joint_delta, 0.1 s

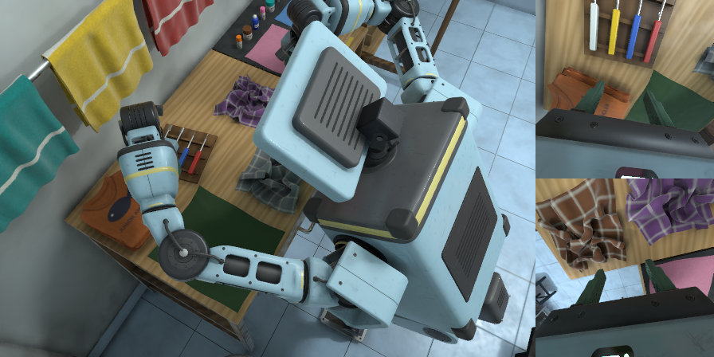R joints 142 54 -82 110 106 -106 -31, 480 -269 910, -1 0 -100, 100 0 -1, 70. L joints 141 28 -86 71 97 -103 -33, 631 199 912, 2 0 -100, -98 -22 -2, 69. Torso joints 233. Base. Camera 113 502 1811, 26 -40 -88, -86 -51 -2

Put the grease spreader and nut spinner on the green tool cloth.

R501500501500501499501500 L501429490397489514470501 T499 B500500500
